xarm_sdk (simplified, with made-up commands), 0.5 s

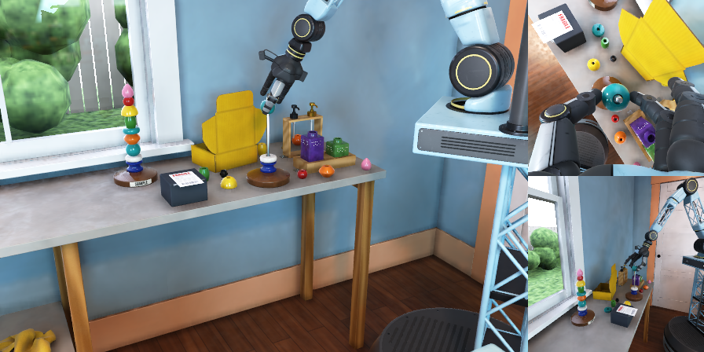R 699 -1 268, 47 6 -88, 34 -93 12, 45, tips 0 -35 176, 30 95 176, 0 33 178, -30 95 177. Camera -100 1554 666, 44 -83 -35, -89 -46 -1
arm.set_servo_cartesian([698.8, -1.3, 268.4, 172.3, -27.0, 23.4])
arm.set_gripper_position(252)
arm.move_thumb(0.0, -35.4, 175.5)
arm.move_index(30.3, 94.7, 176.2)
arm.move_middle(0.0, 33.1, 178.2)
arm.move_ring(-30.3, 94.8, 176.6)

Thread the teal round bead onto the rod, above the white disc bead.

arm.set_servo_cartesian([697.8, -3.3, 233.6, 171.1, -40.3, 25.8])
arm.set_gripper_position(168)
arm.move_thumb(0.0, -26.8, 173.5)
arm.move_index(30.3, 94.4, 176.3)
arm.move_middle(0.0, 19.4, 174.5)
arm.move_ring(-30.3, 94.4, 176.8)
